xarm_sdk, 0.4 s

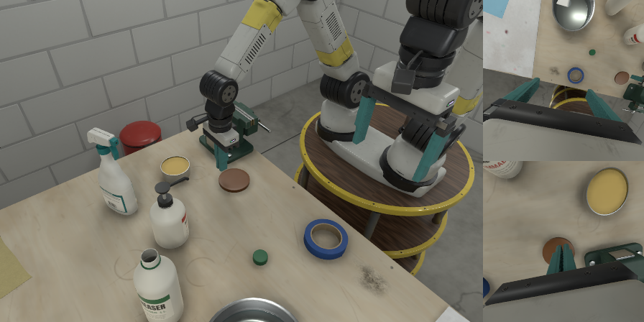R 549 -204 70, 0 0 -100, 0 -100 0, 4. L 505 239 397, 0 0 -100, 0 -100 0, 110. Camera 989 445 791, -46 -58 -67, -79 62 1
right.set_servo_cartesian([548.9, -203.7, 70.0, 179.7, 0.0, 0.0])
right.set_gripper_position(30)
left.set_servo_cartesian([505.4, 239.4, 396.5, 180.0, 0.1, 0.0])
left.set_gripper_position(850)

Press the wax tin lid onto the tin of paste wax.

right.set_servo_cartesian([519.2, -183.2, 75.5, 180.1, -0.1, 0.1])
right.set_gripper_position(649)
left.set_servo_cartesian([505.2, 239.5, 396.6, 180.0, 0.1, 0.0])
